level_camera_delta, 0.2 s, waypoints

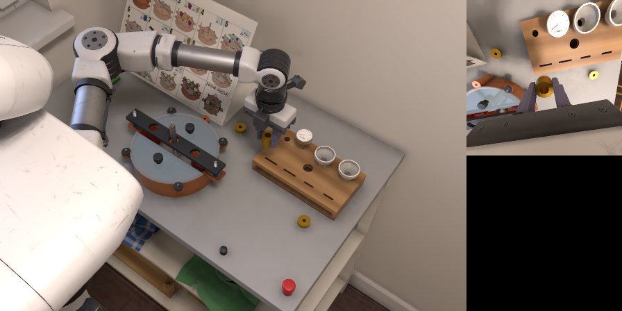R 88 987 806, 1 100 0, 80 0 -60, 31. Base. Camera 1949, 0 80 61, 100 -1 0

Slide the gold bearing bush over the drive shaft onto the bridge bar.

R400460510500499501469 B500500500
